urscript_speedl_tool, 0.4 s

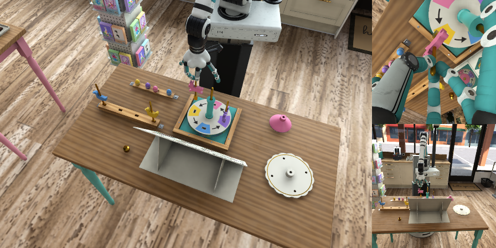R 39 826 793, 0 100 2, -53 2 -85, 3, tips 0 -9 146, 90 -29 145, 6 7 147, -6 8 146, -95 -31 143. Base. Camera 1061, 0 83 55, 100 1 0

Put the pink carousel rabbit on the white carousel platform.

speedl(in_tool([0.163, -0.115, 0.042, 0.00, 0.00, 0.00]), a=5)
rq_move(255)
set_thumb([0.000, 0.000, 0.000])
set_index([0.000, 0.000, 0.000])
set_middle([0.000, 0.000, 0.000])
set_ring([0.000, 0.000, 0.000])
set_little([0.000, 0.000, 0.000])
set_base([0.000, 0.000, 0.000])
